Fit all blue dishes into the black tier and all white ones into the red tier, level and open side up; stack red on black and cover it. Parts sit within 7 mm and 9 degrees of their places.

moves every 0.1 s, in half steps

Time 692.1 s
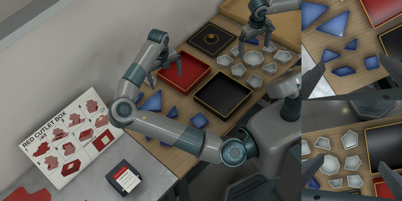C554 R573826548500600500410500457128e656773560 L468817507500600500590500544128e434763431

R501498498 L501498498
B501499506
B504497521
B508495540
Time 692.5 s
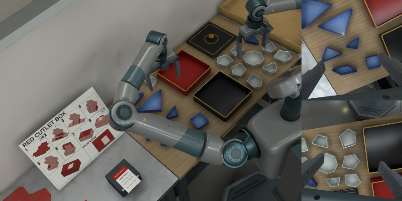C554 R568826548500600500412500453128e653773562 L466816503500600500588500547128e434763428

B511493553
B512492555
B511493548
B507496532
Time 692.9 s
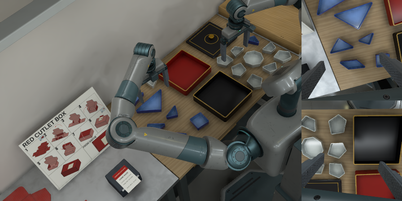C554 R549826550500600500420500441128e631773576 L454817490500600500580500560128e435763410

B503499514
hold
hold
hold
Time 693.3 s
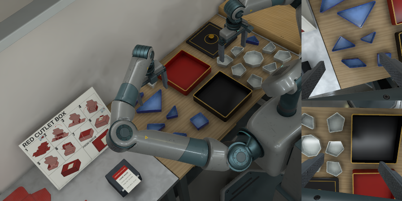C554 R548826549500600500420500440128e627773577 L454816488500600500580500561128e435763406

hold
hold
B503495497
B508486491
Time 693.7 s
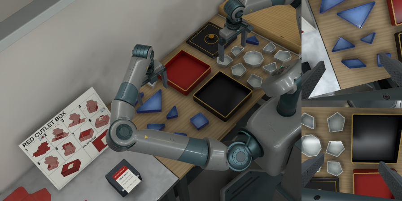C554 R549826550500600500420501440128e628773578 L454817490500600500580499560128e435763408

B511478487
B510481489
hold
hold
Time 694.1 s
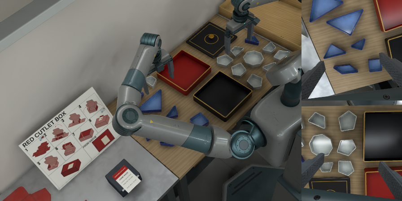C554 R557827560500600499418499442128e635773584 L461816503500600499581501558128e438763419

hold
hold
hold
hold
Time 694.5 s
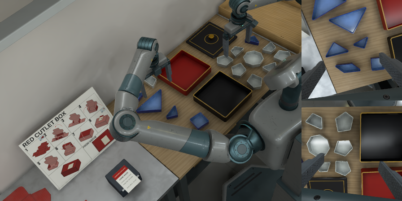C554 R555826557500600500419500442128e634773583 L458817499500600500581499558128e438763418

hold
hold
hold
hold
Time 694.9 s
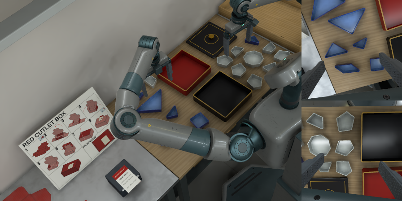C554 R555826558500600500418500442128e635773583 L459817500500600500581500558128e438763419

hold
hold
hold
R495518514500510500460 L499510494500486500460
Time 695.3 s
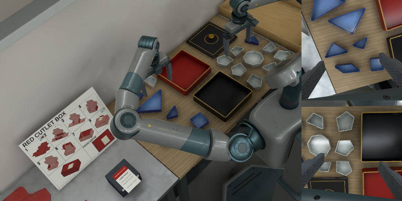C554 R555826558500600500418500442128e635773583 L459817500500600500581500558128e438763418

R487540532500524500460 L493526487500470500460
R475574557500542500460 L484548477500446500460
R465598576500556502460 L479564472500430500460
R462618589500566500460e481560517 L476576469500416500460e488526466
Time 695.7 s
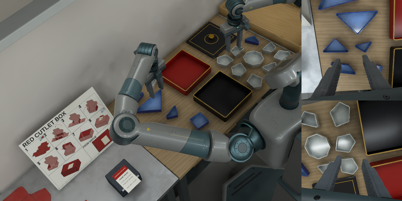C554 R551838567500600499407500463037e633779585 L456825496500600500560500580040e437766415

R459624594500570502485e479560515 L474580467500412500462
R461626594502568501500 L473582465500410502500
R463624587502562501500 L475582465500408502500
R474612562502546501500 L475582465500408500500
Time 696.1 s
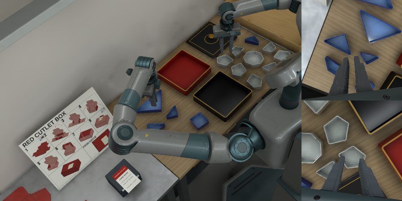C554 R544859582500600499400500499033e630789588 L452838491500600500513500599013e435771409

R486594536 L473582465500408500500e491534469
R495560514 L473582465500408500500e491534469
L475582465500408500500e493532469
R502508500 L478586466500410500500
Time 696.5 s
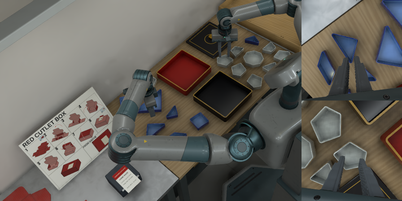C554 R543869585500600500400500507033e628795589 L447852486500600500462500592013e433777403

L478590468500418500500
L482588477500440502500
L490578486500464502500
L499552494
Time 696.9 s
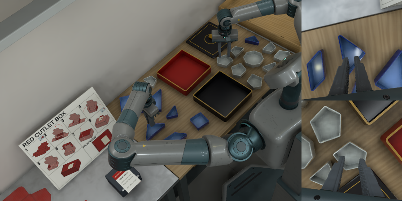C554 R543869585500600500400500507033e628796589 L444867482500600500434500575013e432783400

hold
hold
hold
L502498500
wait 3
R503496497 L504496499
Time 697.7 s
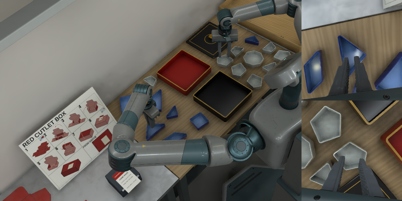C554 R543869585500600500400500507033e628796589 L444869482500600500433500574013e431785400

hold
hold
hold
hold
R502518500
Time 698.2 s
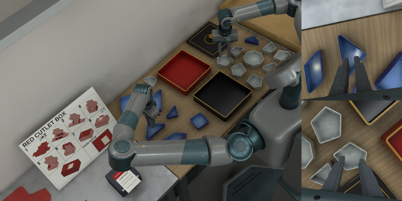C554 R543869585500600500400500507033e628795589 L444869482500600500433500574013e431785400

R502536500
R504554499
R502558500500502500500
R504550499
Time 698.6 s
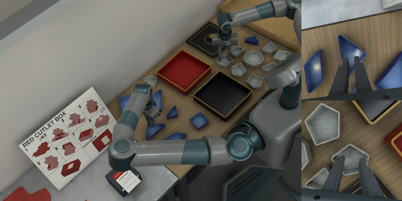C554 R543877585500600500400500507033e628799589 L444869482500600500433500575013e431785400

R502536500
R502518500
R502508500500500500517
hold
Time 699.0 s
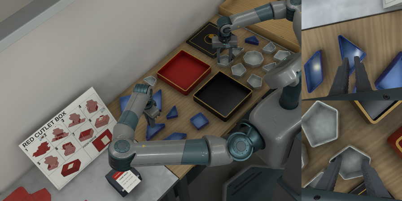C554 R543881585500600500400500508050e628802589 L444869482500600500433500575013e431785400

hold
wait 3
R502474500500500500504e498480499
R501446498
R492414494500506500500
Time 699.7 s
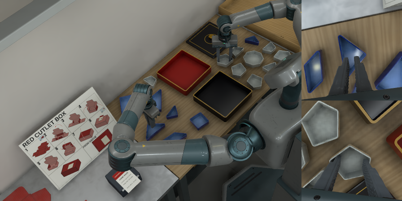C554 R543878585500600500400500508050e628800589 L444869482500600500433500574013e431785400

R481400482500516500500
R450412464500538500500
R421432445500560500500
R396460426500580500500
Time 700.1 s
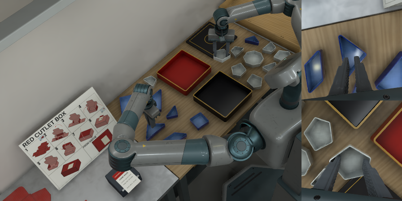C554 R536864581500600500403500525051e621792588 L444868482500600500433500574013e431785400

R384478419500590500500e372474471
R379492414500594500500e364478462
R377496414500596500500
R379498414500596502500
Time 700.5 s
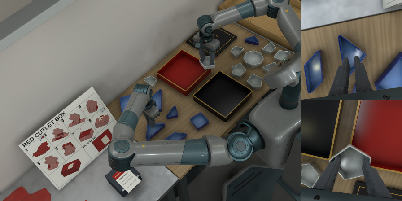C554 R516861568501600500428501569051e600788582 L444869482500600500433500575013e431785400

R379500416500594502500
R384506417500592502500
R391512421500586502500
R408522433500574502500
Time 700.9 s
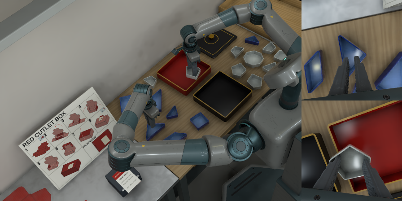C554 R497862554501600500472501596051e579787573 L444869482500600500433500575013e431785400

R431528451500556502500
R460522470500534502500
hold
R497502495
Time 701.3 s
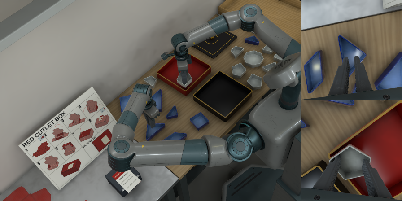C554 R487866548500600500497500600051e570789567 L444869482500600500433500575013e431785400

hold
hold
hold
R504506499 L500508498
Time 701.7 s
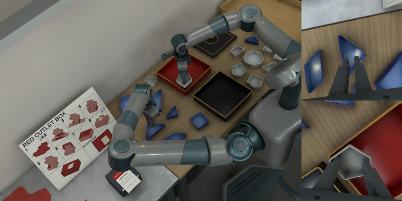C554 R487866547500600500498500600051e570789567 L444869482500600500433500575013e431785400

R506518499 L500518498
R506530501 L500532498
R504536499 L502538500e493528506
R503536497 L502542500e492536508
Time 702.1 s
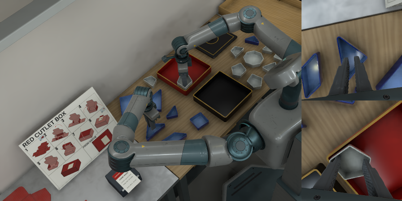C554 R487871547500600500498500600051e570791567 L444874482500600500433500574013e431787400

R503534495 L504540499e494530508
R503530495 L501534498e496520507
R503526495 L504528499
hold
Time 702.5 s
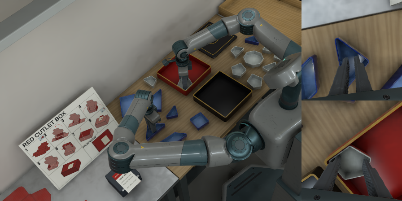C554 R487877547500600500498500600051e569795568 L444880482500600500433500574013e430791401

L504508499
hold
hold
R504498499500500500490 L502498500500502500516
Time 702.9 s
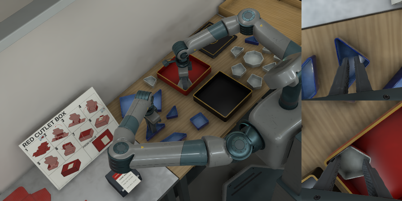C554 R487877547500600500498500600046e569795568 L444881482500600500433500575015e430791401

R504498499500500500490
R502498501500500500496
hold
R502498500
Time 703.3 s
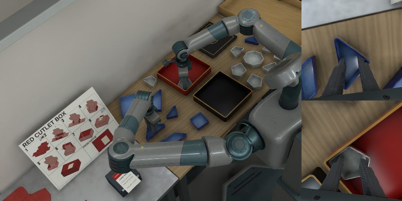C554 R487877547500600500498500600037e569795568 L444881482500600500434500575028e430791401

hold
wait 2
R504474499500500500463 L504472499500500500505
R507450503e501468496 L504444501
R517424510 L512414507500502500500
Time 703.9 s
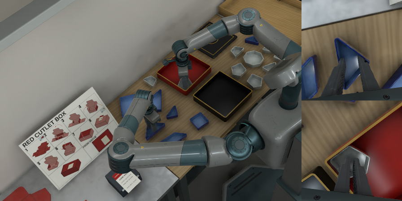C554 R487875547500600500498500600000e569793567 L444878482500600500434500575029e430790401

R534414523500504500500 L526400516500504500500
R564428544500508500500 L556410538500512500500e507450546
R591448565500512500500 L587432562500518500500e507446583
R614472582500516500500 L612460582500526500500e509448617
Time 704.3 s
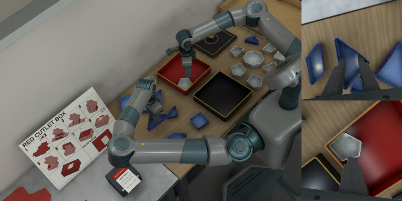C554 R495863553500600500501500600000e578785572 L450864487500600500438500578029e431783406

R626486591500518500500 L627478595500528500500e514456638
R629494595500518500500 L633490600500530500500e521462651
R631498592500518500500 L635496600500530500500e529470658
R631498592500518500500 L637496599500532500500e540472659
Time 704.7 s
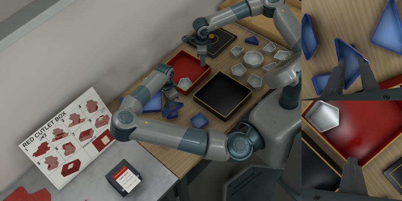C554 R515861568499600500511500599000e600784581 L471861503499600500451500587029e434776429

R633498592500518498500 L638498599500532500500e548480659
R633498594500518498500 L639498601501532498500e558486657
R633498594500518498500 L639498601501532498500e567492655
R631498594500518500500 L637498601501532498500e576496648
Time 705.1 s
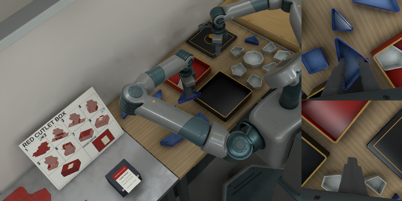C554 R537861583499600500521500598000e622784586 L493861520500600499468500595029e443772455

R631498594500518500500 L637498601502530500500e586500644
R631498594500518500500 L635500600502530500500e592506638
R631498592501518498500 L632502596502530500500e594514630
R626500591501518498500 L626510591502530500500e598518621
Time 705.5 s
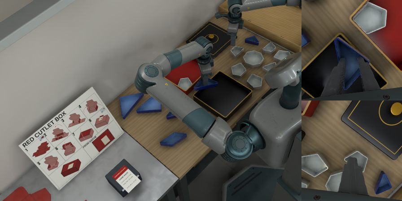C554 R558861599499600500531501595000e643787587 L515861537500600500485500599029e458772478

R624504590501518498500 L617518585502528500500
R619512585500516500500 L595530570502522500500
R611520578500516500500 L569538549502516500500
R589532561502512500500 L539530528
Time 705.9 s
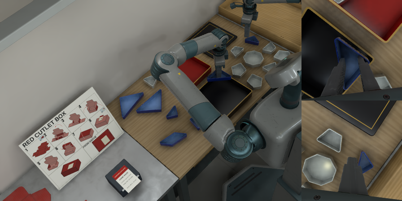C554 R578863614499600499540501592000e659790585 L532866549499600499499501600029e472776494

R562538543501508498500 L517516510
R534530523
hold
R504502501502502500500
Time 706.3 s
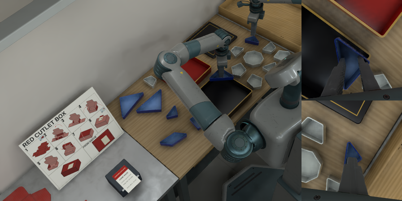C554 R586869620500600500543500590000e664794584 L535868551500600500500500600029e474778496

hold
hold
hold
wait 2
R497496495 L497498495
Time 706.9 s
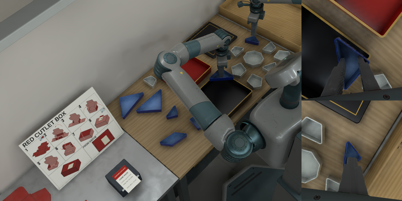C554 R587869620500600500544500590000e664794584 L535868551500600500500500600029e474778496

R495496495
hold
hold
hold
hold
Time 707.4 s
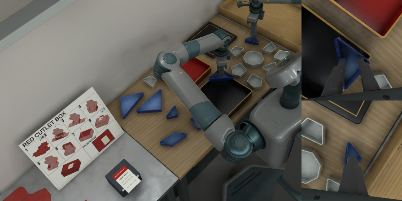C554 R586868620500600500544500590000e664794584 L534868551500600500500500600029e474778495

R501508496 L498506499
R503520495 L498518499500498498500
R503532495e495510503 L498530499
R501540496e493512504 L500536498
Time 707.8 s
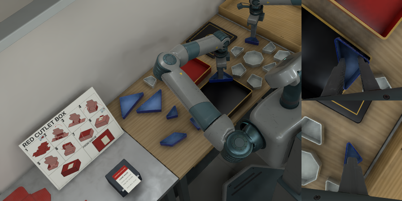C554 R586872619500600500544500590000e664795584 L534871551500600500499500600029e473780496

R499540496 L500536498
R499540496 L500536500
R500532498 L500530500
R500528498 L500526500
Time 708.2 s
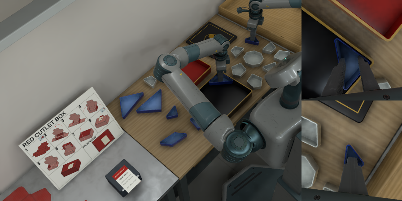C554 R586879619500600500544500590000e663797584 L534877551500600500499500600029e473784497

L500516498
R499508496
hold
hold
hold
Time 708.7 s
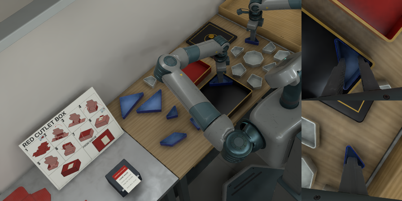C554 R586881619500600500544500590000e663798585 L534879551500600500499500600029e473785497

R501498498500498500510 L500498498500500500490
R501498498500498500509 L500498498500500500490
L500498498500500500494
R499496496500500500500
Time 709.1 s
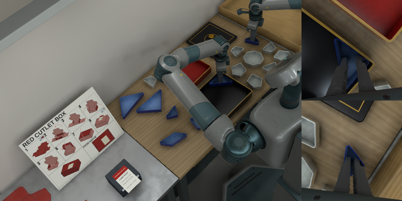C554 R586881619500600500543500590007e663798585 L534879551500600500499500600015e473785497

hold
hold
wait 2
R500472498500500500505 L499474496
R499446496 L499448494
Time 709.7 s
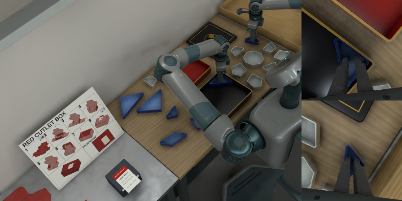C554 R586879619500600500543500590008e663798585 L534877552500600500499500600015e473785497

R498414490500494500500 L492420483502496501500e495450481
R495400479500484500500 L486410466500492502500e486438466
R485408454500460500500 L468420436500484502500e465438447
R477432429500440500500 L453440404500474500511e444446427
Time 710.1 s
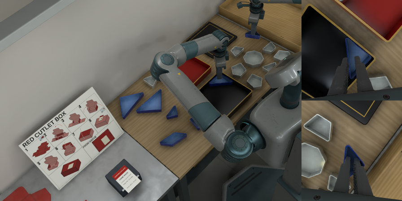C554 R585865615500600500532500595009e664792583 L531864546499600500494499600015e471775492

R470458408500420500500 L438466379500468500500
R468478399500412498500 L431482364500464498500
R469490394500408498500e488492503 L427492357498462499500
R469496394500406500500e482494504 L426496353498460499500
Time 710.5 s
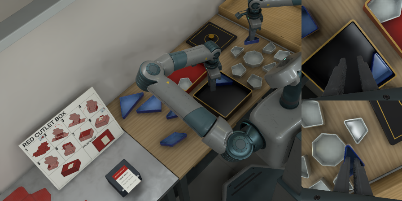C554 R580861600500600501483500599009e664790583 L520861524500600501474499597026e458769476

R466498393500406500500e477492506 L429500355498460500500
R466498393498406500500e471494507 L429506357498462500500
R466498393498406500500e465496508 L432514362498464500500
R468498392498406500500e459492508 L437524371498466500500
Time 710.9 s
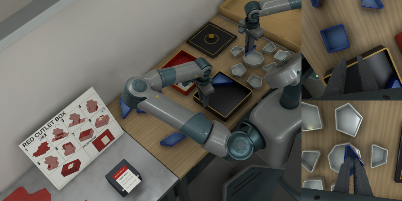C554 R574861583500600500435499576009e660789584 L508862502500600501454499589026e446767455

R466498393500404500500e453494509 L451534397498472500500
R468498392500404500500e445492509 L464542426498480500500
R467498395500404500500 L482532457
R469500394498406499500 L491518480
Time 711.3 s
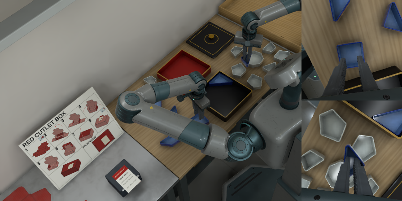C554 R569861565500600501405499531009e652787585 L502868490500600500445500583026e439771442

R469498394498406499500
R469498394498406499500
R469498394500406500500e417492505
R469502396500408500500e412492502
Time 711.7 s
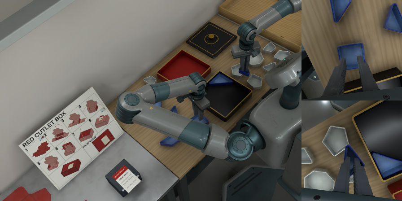C554 R563861548500600501403500478009e640786587 L502869490500600500445500583026e439772442

R470510398500410500500e410500503
R471518404498416500500e409506499
R477532421498432500500e422518500
R482538443498448500500e436526499
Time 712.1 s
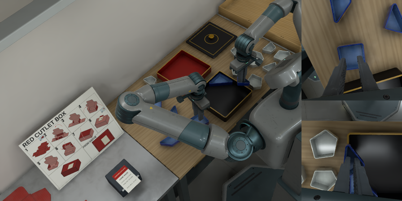C554 R558865534500600501422500437008e625786587 L502869490500600500445500583026e439772442

R492532465
R498518482500486500500
hold
hold
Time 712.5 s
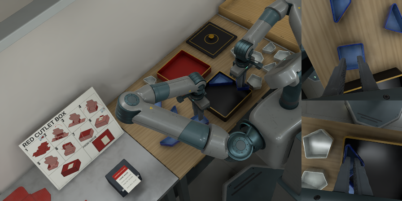C554 R558868531500600500429500430009e620789587 L502869490500600500445500583026e439772442

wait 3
L502500500
R502500501 L504500501
R504500501
hold
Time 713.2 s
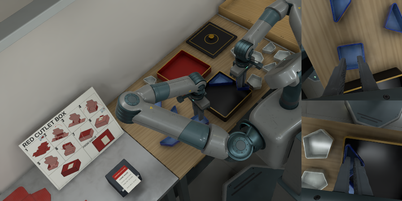C554 R558868531500600500428500430009e620789587 L502869490500600500445500583026e439772443

hold
hold
hold
R500508498500502500500 L501510498
R498518499 L501520498
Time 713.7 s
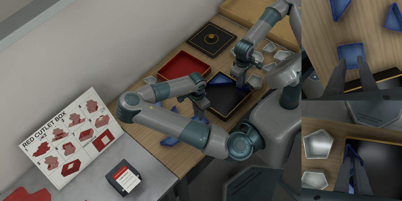C554 R558869531500600500428500430009e620789587 L502869490500600500445500583026e439772443

R498528499 L501532498
R498534500500502500500 L500538500e495524515
R502536500 L502542500e496526517
R504536501 L502540500e495524515
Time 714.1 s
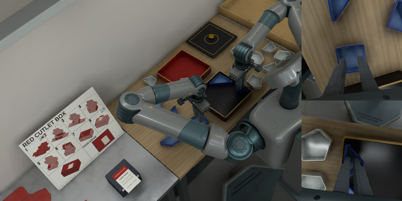C554 R557874531500600500427500431009e619793588 L502875490500600500445500583026e438776445

R504532501 L501536498
R504526501 L501528498
L501518498
hold
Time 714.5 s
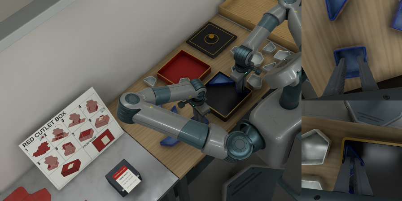C554 R558879532500600500427500431009e619797588 L502880490500600500445500583026e438779447

R502502500
hold
R502500500500500500495 L502498500500500500516
hold
